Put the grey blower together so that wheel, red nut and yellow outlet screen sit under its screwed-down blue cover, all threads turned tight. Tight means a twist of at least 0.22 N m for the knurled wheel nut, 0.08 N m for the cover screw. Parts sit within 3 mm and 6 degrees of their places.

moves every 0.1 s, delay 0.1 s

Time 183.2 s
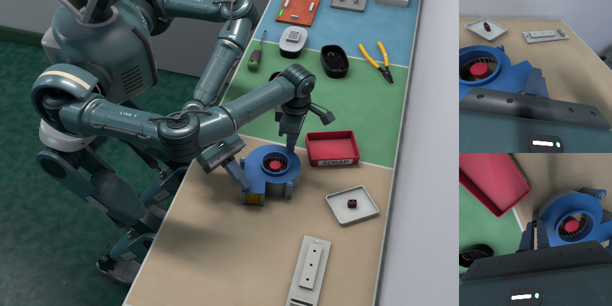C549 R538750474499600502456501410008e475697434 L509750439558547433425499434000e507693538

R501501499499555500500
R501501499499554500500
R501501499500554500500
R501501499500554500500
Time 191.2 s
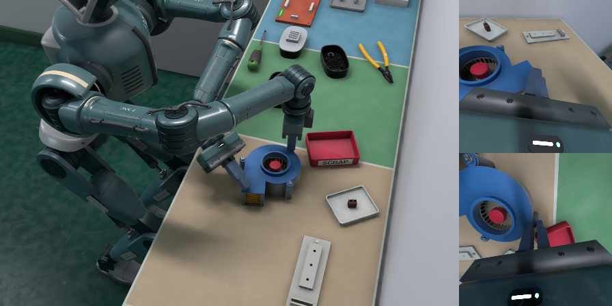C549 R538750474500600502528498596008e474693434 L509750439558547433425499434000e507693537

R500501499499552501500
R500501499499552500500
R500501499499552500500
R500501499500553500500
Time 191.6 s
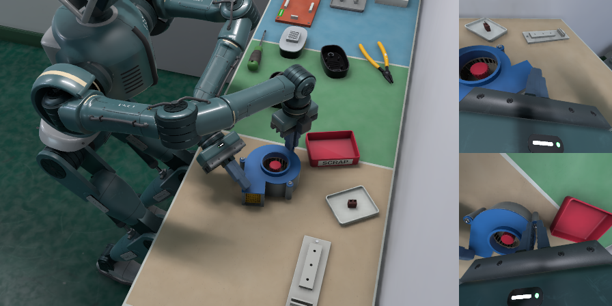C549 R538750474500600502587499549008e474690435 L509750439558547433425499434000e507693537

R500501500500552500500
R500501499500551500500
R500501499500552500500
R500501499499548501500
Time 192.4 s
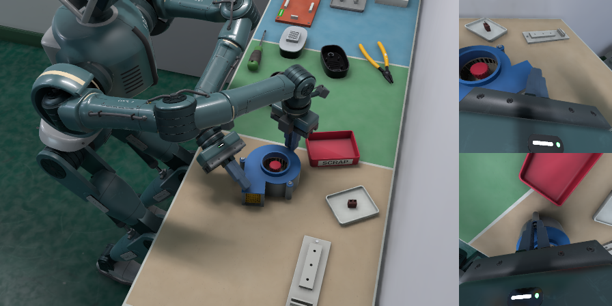C549 R538750474500600502573502432008e473687436 L509750439558547433425499434000e507693537

R500500499500498500506
R500500499500493500500
R501500500500475500500
R501500501500455500500
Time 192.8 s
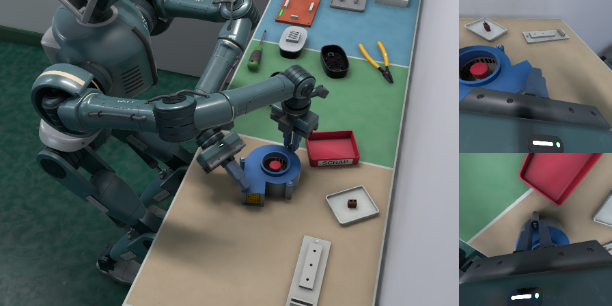C549 R538750474500600502576502435014e473687436 L509750439558547433425499434000e507693537

R500500500500446500500e501502500
R500500500500445500500
R500500500500445500500
R500501500500445500500
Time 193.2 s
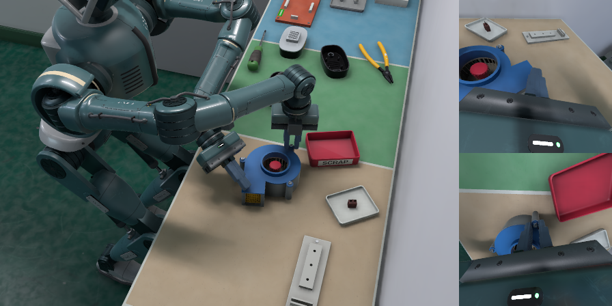C549 R538750474500600502599500514014e474689436 L509750439558547433425499434000e507693538

R501500500500444500500
R501500500500444500500
R500500500500445500500
R500501499500445500500
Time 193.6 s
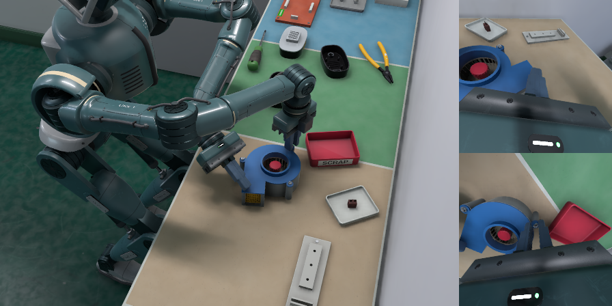C549 R538750474500600501557499582014e474692435 L509750439558547433425499434000e507693538

R500501500500444500500
R501501500500445500500
R500500500501445501500
R500500499500445501500
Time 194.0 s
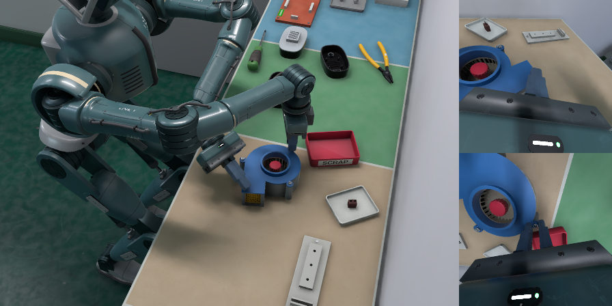C549 R538750474500600501487499599014e474693434 L509750439558547433425499434000e507693538

R500500499500444500500
R500501500501445500500
R501500500501444500500
R501500500500444500500
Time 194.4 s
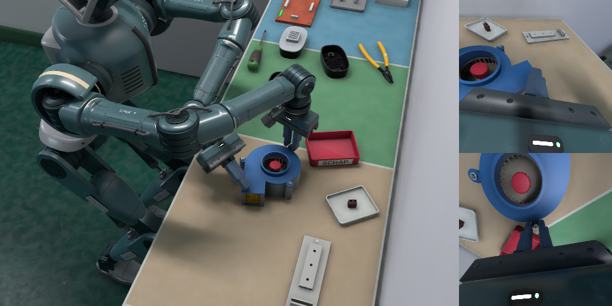C549 R538750474499600502412499548014e474696434 L509750439558547433425499434000e507693538

R500501500500445500500
R500501500500445500500
R500500499500444500500
R500500500500444500500e500499500
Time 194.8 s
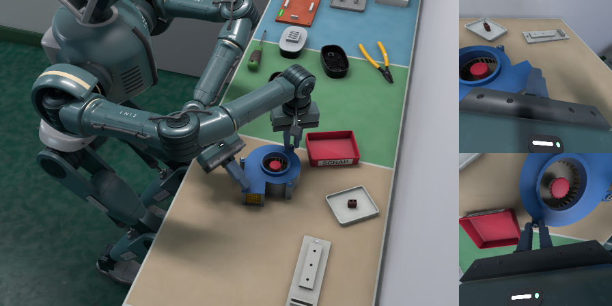C549 R538750474500600501405500468014e475698434 L509750439558547433425499434000e507693538

R500501500500444500500
R501500500501445500500
R501500500501445501500
R500501499500444500500
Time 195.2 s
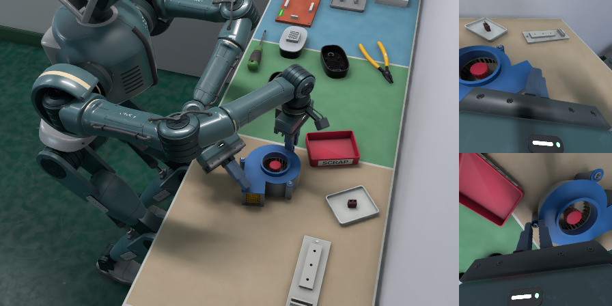C549 R538750474500600502451501413014e474698433 L509750439558547433425499434000e507693538

R500502500500444500500
R500501500500448500494
R500500500500468500500
R500500499500494500495
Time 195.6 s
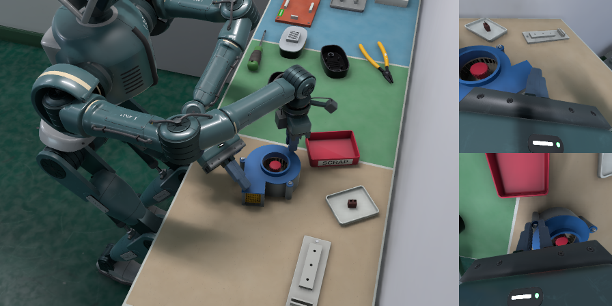C549 R538750474500600502535502407010e475699433 L509750439558547433425499434000e507693538

R500500499500522500497
R500500499500542500500
R500500499499550500497
R500500499499551500497
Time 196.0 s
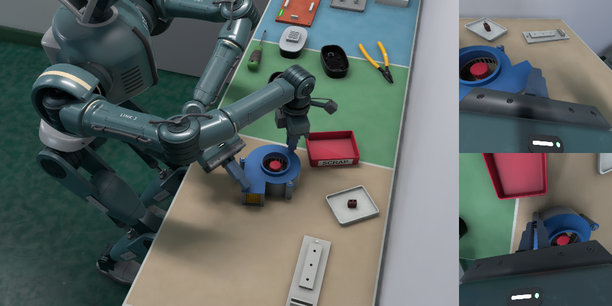C549 R538750474500600502497502400008e475699433 L509750439558547433425499434000e507693538

R500500499500552500500e501496501
R500500499500552500500
R500500499500552500500
R500500500500551500500
